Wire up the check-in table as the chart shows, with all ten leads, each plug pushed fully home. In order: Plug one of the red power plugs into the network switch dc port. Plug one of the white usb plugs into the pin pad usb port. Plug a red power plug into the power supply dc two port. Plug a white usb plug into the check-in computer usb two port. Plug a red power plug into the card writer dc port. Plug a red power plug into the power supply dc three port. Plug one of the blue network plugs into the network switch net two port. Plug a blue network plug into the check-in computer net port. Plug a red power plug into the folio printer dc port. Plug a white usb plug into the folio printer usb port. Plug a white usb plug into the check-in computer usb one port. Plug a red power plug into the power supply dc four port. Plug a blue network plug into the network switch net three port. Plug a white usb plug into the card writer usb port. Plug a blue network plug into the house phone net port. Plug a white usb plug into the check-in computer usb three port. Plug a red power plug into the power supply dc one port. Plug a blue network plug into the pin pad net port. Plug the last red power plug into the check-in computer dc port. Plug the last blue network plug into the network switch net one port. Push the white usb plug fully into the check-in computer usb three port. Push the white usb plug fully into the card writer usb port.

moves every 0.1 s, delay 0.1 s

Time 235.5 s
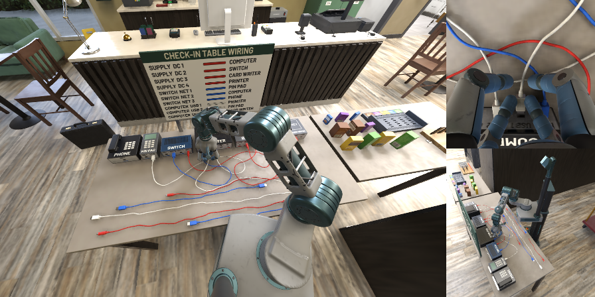C554 R484670361500600501419499558030t500472657i528500657m500521659r479500659e532573317 E516554

R499500505
R499500503502499501500
R499501503504499501500
R500501502506500501500
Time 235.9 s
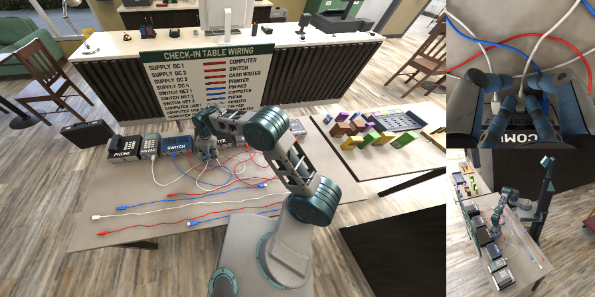C554 R483670363499600505418496558030t500472657i528500657m500521659r480500659e532573317 E516554

R500500502507501501500
R500500501505500501500
hold
R500500502501500500500
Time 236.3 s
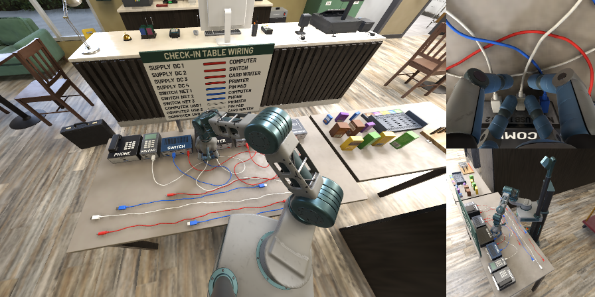C554 R483670363498599510418493557030t500472657i528500657m500521659r480500659e533572315 E516554

hold
Rm500496498r503500498
Rt500506500i494500500
Rt500512500i488500500
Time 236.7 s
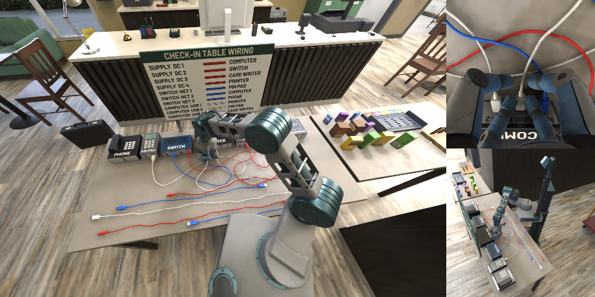C554 R483670363498599511418492557028t500475658i525500657m500522659r479500659e533572315 E516554

R500499503t500512500i488500500r503500499
Rt500500499i498500499m500491497r508500497
R500500503t500503495i491500493m500481490r519500491
Rt500515491i476500485m500465482r535500482
